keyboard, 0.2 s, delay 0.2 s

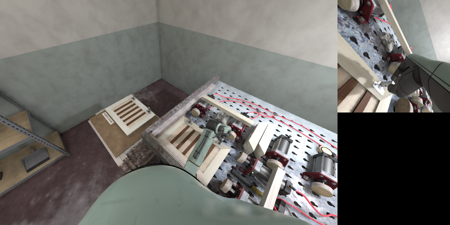R 396 764 390, 29 91 -28, 69 0 72, 5, tips 20 40 148, 21 74 150, 9 54 76, -14 52 68. Base. Head -15 50. Camera 1650, 0 77 64, 100 0 0

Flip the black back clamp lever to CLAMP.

> a1 r2 w1 z18 thumb 0 -2 0 index 0 2 0 middle -1 0 4 ring 0 -1 3
